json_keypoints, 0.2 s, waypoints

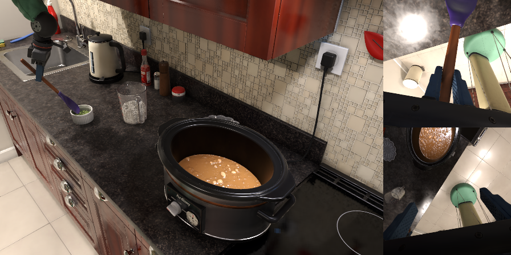R 797 159 1593, 0 0 -100, 0 -100 0, 110. L 292 624 1125, -30 -8 -95, 22 -98 1, 19. Camera 923 -483 1670, -3 82 -57, 100 4 1
{"right": {"points": [797.0, 159.0, 1713.2, 796.7, 223.6, 1593.1, 796.7, 93.6, 1593.4]}, "left": {"points": [328.3, 633.7, 1238.6, 296.1, 605.2, 1125.0, 287.7, 642.8, 1124.5]}}

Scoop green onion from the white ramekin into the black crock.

{"right": {"points": [797.6, 159.3, 1713.0, 797.4, 224.1, 1592.9, 797.3, 94.1, 1593.1]}, "left": {"points": [338.3, 635.9, 1219.1, 303.3, 616.4, 1105.6, 299.0, 636.0, 1105.3]}}
